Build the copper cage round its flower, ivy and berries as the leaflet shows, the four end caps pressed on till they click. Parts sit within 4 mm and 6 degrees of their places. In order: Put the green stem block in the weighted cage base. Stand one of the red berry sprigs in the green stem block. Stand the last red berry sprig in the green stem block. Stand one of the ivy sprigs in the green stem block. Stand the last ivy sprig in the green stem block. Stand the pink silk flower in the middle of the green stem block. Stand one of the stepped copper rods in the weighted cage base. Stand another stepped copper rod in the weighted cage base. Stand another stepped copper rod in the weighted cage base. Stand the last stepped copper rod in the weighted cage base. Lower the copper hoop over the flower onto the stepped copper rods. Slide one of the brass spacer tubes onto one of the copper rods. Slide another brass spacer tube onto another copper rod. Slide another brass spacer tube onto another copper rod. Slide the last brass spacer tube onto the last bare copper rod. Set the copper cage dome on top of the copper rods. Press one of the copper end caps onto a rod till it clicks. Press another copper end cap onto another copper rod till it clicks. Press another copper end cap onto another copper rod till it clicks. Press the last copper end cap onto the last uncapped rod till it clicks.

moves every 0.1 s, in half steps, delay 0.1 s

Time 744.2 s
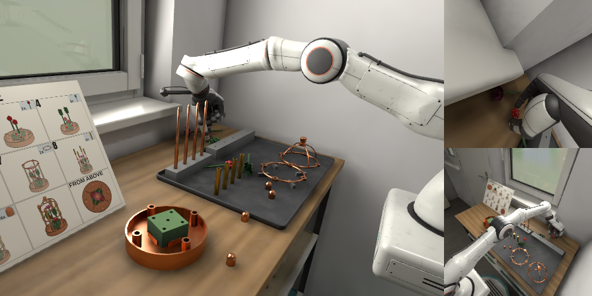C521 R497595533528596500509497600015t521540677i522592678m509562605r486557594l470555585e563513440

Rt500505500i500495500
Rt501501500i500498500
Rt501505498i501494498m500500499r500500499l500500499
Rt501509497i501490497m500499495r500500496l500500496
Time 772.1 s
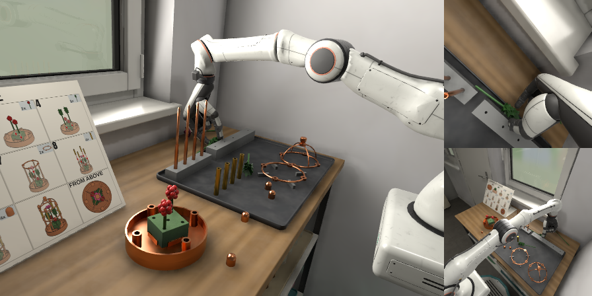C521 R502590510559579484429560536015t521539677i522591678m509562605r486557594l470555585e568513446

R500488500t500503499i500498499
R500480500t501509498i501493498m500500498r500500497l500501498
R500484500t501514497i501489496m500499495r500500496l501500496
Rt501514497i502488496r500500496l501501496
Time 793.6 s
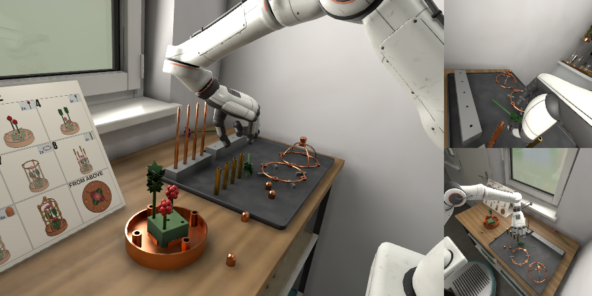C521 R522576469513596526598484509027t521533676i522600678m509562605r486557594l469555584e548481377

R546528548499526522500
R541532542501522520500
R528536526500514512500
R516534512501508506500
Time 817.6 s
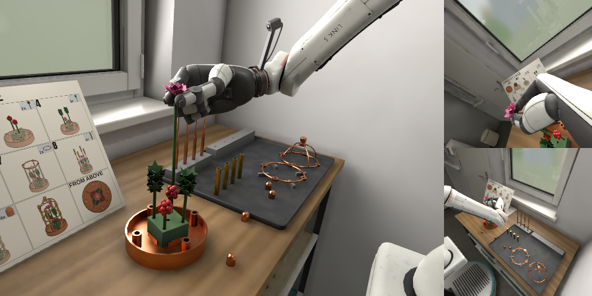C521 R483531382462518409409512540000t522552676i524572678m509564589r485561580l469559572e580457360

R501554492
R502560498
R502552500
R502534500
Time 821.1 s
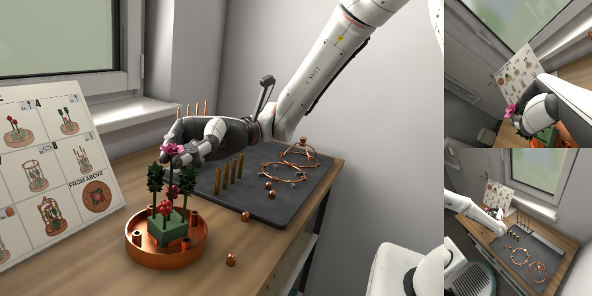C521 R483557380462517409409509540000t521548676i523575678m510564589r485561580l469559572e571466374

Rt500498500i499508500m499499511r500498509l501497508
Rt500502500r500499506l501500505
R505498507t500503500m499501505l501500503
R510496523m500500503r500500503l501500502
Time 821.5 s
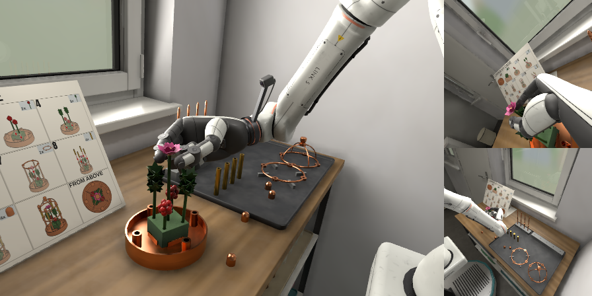C521 R483557380462517409409509540008t521545676i522586678m509562600r486558588l469556580e571466374

R513492532m500499505r500500503l500500502
R515492532m500499504r500500503l500500502
R512494525r500500503l500500502
hold
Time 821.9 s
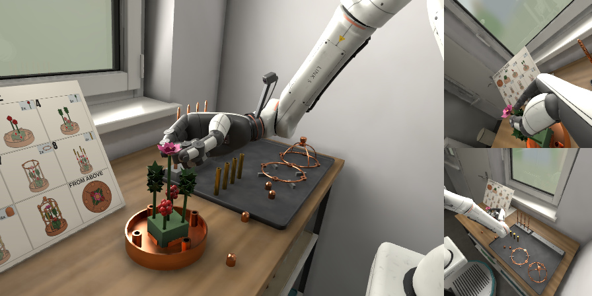C521 R485556386462517409409509540005t521547676i522586678m509561605r486557592l469556582e572466376

R502498502l501499502
hold
hold
R498488514508498501500t500495500i499506500
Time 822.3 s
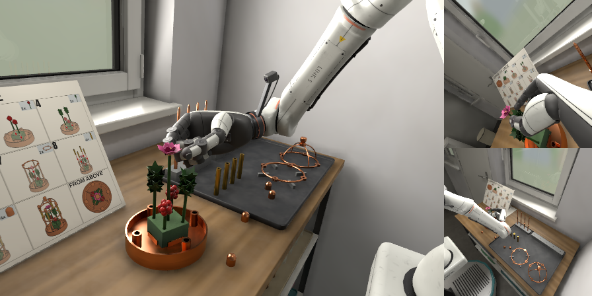C521 R486555388462517409409509540006t521547676i522586678m509562605r486557594l470555584e573467377

R495478533516494500500t500489500i499511500
R492466554526490498500t500487500i499513500
R490458566534488499500
R489454572536486499500
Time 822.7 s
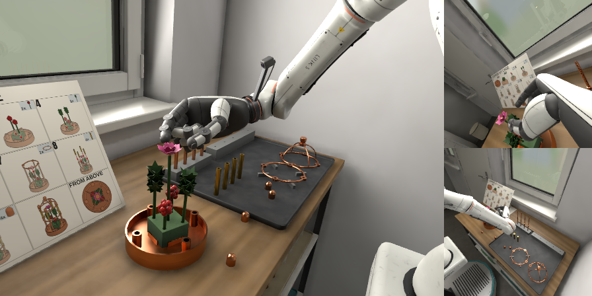C521 R485551397467531411407505536023t521535676i522597678m509562605r486557594l470555584e573466376

R488458571536486497500i500502500
R485460575536486497500
R483466575536486497500
R481472578538486496500
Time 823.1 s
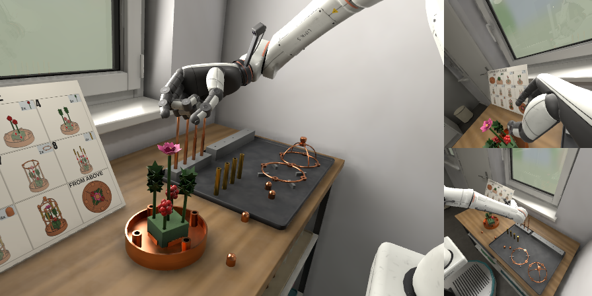C521 R483544414478554419404500526027t521533676i522600678m509562605r486557594l470555584e573467378

R480478580538486498500
R480486580536486499500
R480496580534486497500
R481508578534486497500
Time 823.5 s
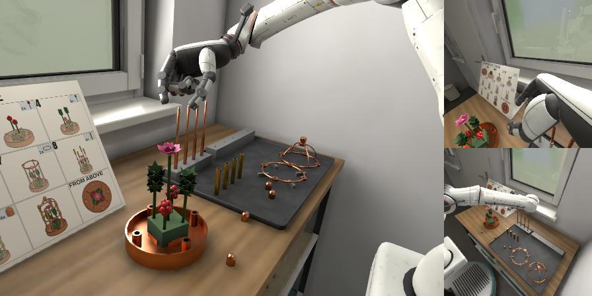C521 R480541433488575435401497515027t521533676i522600678m509562605r486557594l470555584e569473384

R487520573534488497500
R493534558530488498500
R498544543526490498500
R501548520518494497500
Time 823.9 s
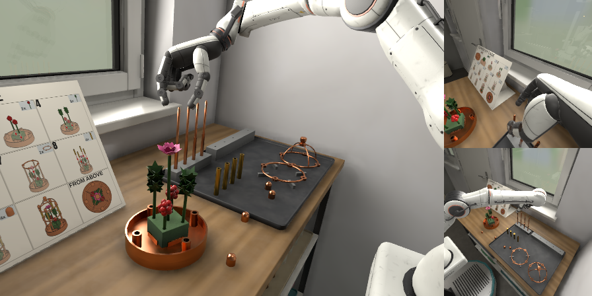C521 R478547449497588453400499504027t521533676i522600678m509562605r486557594l470555584e563483392

R504538499510496499500
R503522491
R501506496
hold
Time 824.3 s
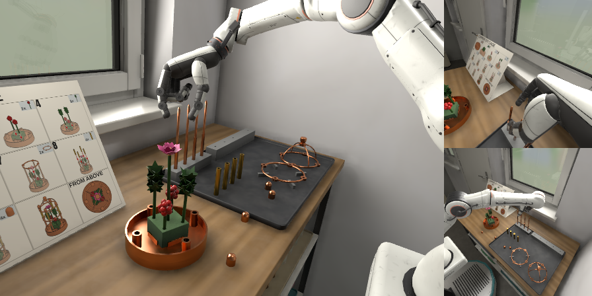C521 R478554450499591458400500502027t521533676i522600678m509562605r486557594l470555584e562484393

hold
R501504494t500503500i499496500
R500512490t500505500i499494500
R500514490500502500500i500494500
R500514490t500504500i500493499
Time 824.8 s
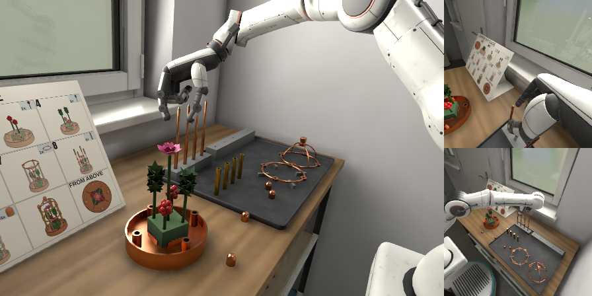C521 R478556449499591458400500502021t521536676i521596678m509562605r486557594l470555584e562484392

R500514490t500503500i500493499
R500514490t500503500i500494500
R501512492t500504500
R503512491t500504500i500496500
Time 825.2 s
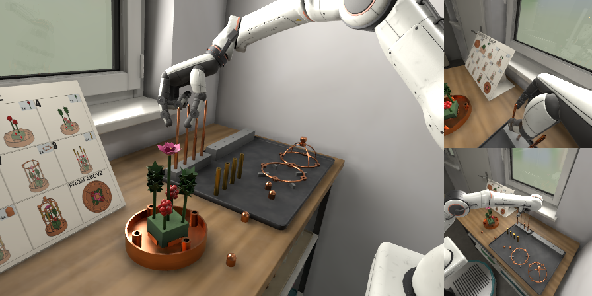C521 R478559448499591458400500503014t521540676i522589678m509562605r486557594l470555584e563483391

R501506494t500504500i501494500
Rt500504500
Rt500504500i501495500
Rt500504500i501495500
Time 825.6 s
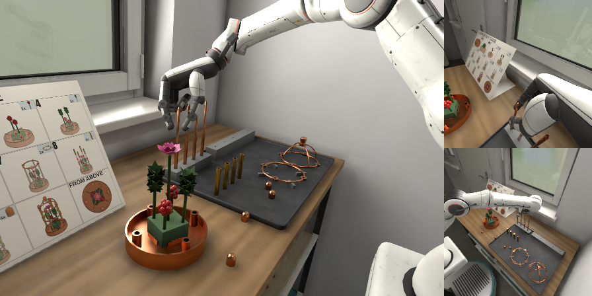C521 R478561447499591458400500503006t521545676i523583678m509562605r486557594l470555584e562482391

Rt500504500i500495500
Rt500504500i500495500
Rt499504500i500494500
Rt500504500
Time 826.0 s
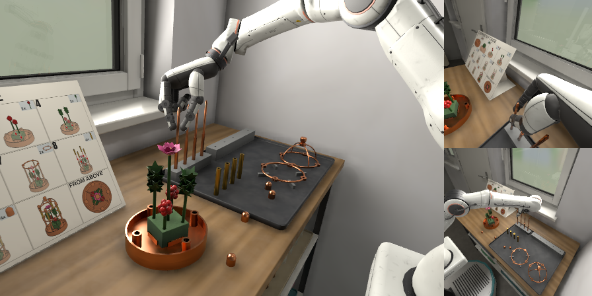C521 R478561447499591458400500503000t522550676i523577679m509562605r486557594l470555584e563482391

Rt499500500i501497499
Rt501506498i502492497m500500499r500500498l500500499
R502500498t501513496i502488495m500500495r500500496l501500496
Rt502520494i502488495r500500496
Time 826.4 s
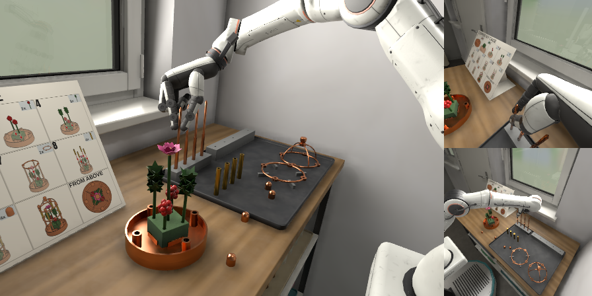C521 R478561447499591458400500503000t521548677i524571678m509562604r486557593l470555584e563482391

Rt502521493m500500495r500500496l501501496
R502496498t503519494i502490496m500500496r500500496l501501496
R502486498m500500496r500500496
R502470500m500500496r500501496l500501497
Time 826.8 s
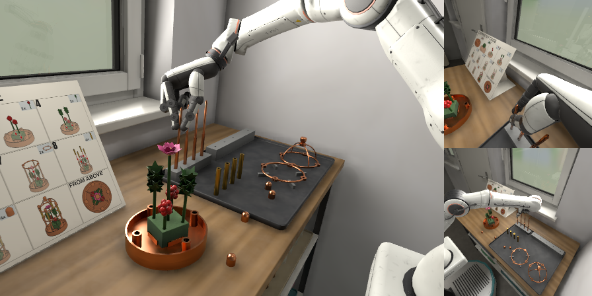C521 R478561447499591458400500503000t521549677i525571678m509562598r486557587l470556578e563482391

R502456500m500500496r500501496l500501497
R502450498i501490496m500500496r500501496l500501497
R500454498m500500496r500501496l500501497
R500466498
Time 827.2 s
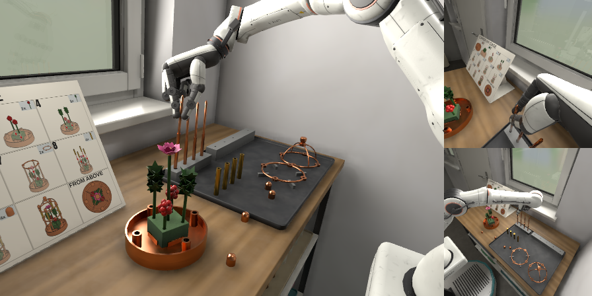C521 R478552447499591458400500503000t521549677i524571678m509562593r486558583l470558574e563481390

Ri501491496m500501497r499502498l500501498
R502492498
hold
Rm500501499r500502499l500501500
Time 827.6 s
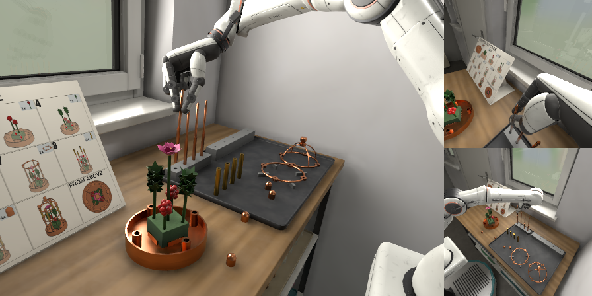C521 R478549447499591458400500503000t521549677i524571677m509563589r486560580l469559572e564480389

R501498494
R498494476500498500500
R495488454500496500500
R491482429500492500500
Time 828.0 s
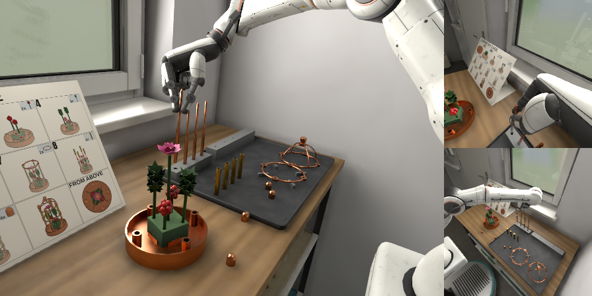C521 R477548444499591458400500502000t521549677i524571677m509564589r486561579l469560572e564479388

R491480410500490498500
R489478401500490498500
R491480398500490498500t504519494
R491482400500490498500
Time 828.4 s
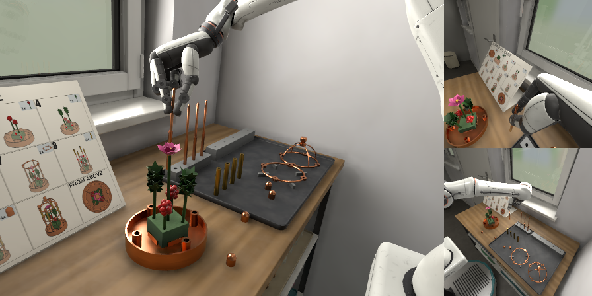C521 R475545425503591458400501495000t521549677i524571677m509564588r486561579l469560572e565470378

R491486398500490498500
R491490400500490498500
R492496404500492498500
R494504420498494498500
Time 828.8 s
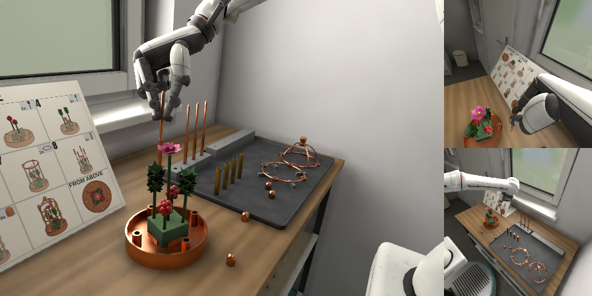C521 R472543403507591459401502488000t522549677i524571677m509564588r486561579l469560572e567463366

R497514442498494498500
R499522468
R500526484t504520494i501492497
R501516494
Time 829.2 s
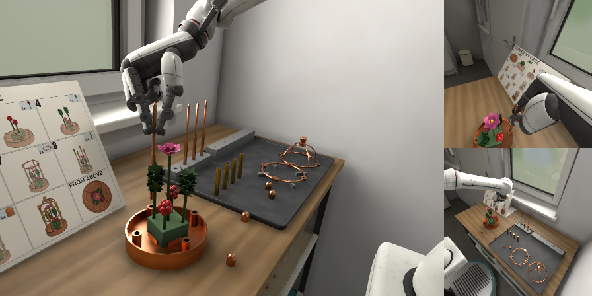C521 R471547392509591459401503485000t522549677i524571677m509564588r486561579l469560572e568461360

hold
hold
hold
hold
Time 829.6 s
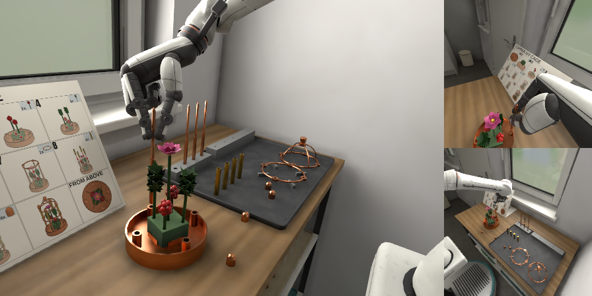C521 R471548392509591459401503485000t522549677i524571678m509564588r486561579l469560572e568461360

hold
hold
R504498501
hold
